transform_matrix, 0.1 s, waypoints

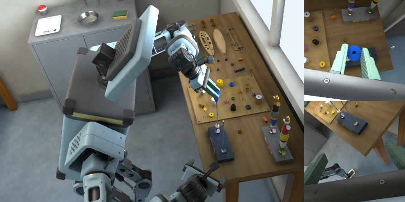R 418 -277 1071, 27 75 -60, 83 -50 -26, 110. L 487 48 1136, 61 -15 -78, -25 -97 -1, 25. Base. Camera 392 -972 2126, -12 71 -70, 99 1 -15
right matrix: 0.495 0.827 0.267 0.418 0.430 -0.501 0.751 -0.277 0.755 -0.257 -0.603 1.071; gripper: 0.110
left matrix: 0.754 -0.251 0.607 0.487 -0.205 -0.968 -0.146 0.048 0.624 -0.015 -0.781 1.136; gripper: 0.025
base: 0.000 0.000 0.000

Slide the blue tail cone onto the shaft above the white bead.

right matrix: 0.487 0.830 0.273 0.419 0.431 -0.500 0.751 -0.277 0.760 -0.248 -0.601 1.071
left matrix: 0.754 -0.244 0.610 0.487 -0.201 -0.970 -0.139 0.048 0.626 -0.017 -0.780 1.066; gripper: 0.022
base: -0.001 0.000 0.000
